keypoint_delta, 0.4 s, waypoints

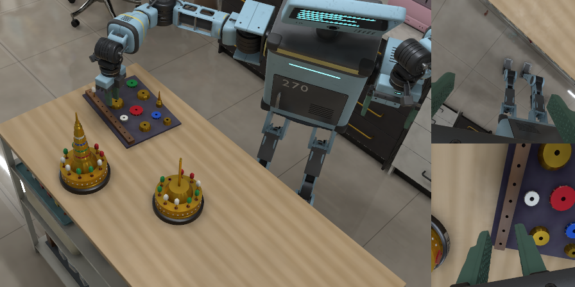R -255 1203 1337, 0 100 -1, 47 1 88, 29. L 560 928 1033, 0 100 0, -94 0 34, 110. Base. Camera 1356, 6 72 69, 100 -9 0

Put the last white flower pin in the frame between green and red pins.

R414540633500499500501499500 L500500500 B500500500
